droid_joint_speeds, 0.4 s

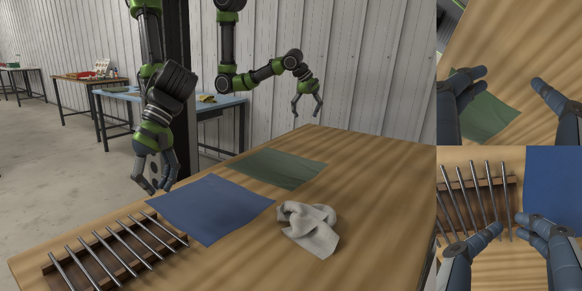R joints 27 15 94 -35 -89 -121, 500 -504 985, 0 0 -100, 2 100 0, 16, tips 0 -17 145, 12 16 147, -12 16 147. L joints 7 -8 124 -18 -80 -154, 451 297 1004, 0 0 -100, 82 57 0, 60, tips 0 39 146, 12 -38 147, -12 -38 147. Torso joints 745. Base. Camera 980 -808 1279, -65 68 -34, 73 69 -1

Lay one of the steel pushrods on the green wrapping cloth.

[0.00, 0.01, 0.05, 0.00, -0.05, -0.04, 0.88, 0.000, 0.000, 0.000, 0.000, 0.000, 0.000, 0.000, 0.000, 0.000, 0.00, 0.02, 0.06, 0.01, -0.07, -0.03, 0.53, 0.000, 0.000, 0.000, 0.000, 0.000, 0.000, 0.000, 0.000, 0.000, -0.050, 0.000, 0.000, 0.000]
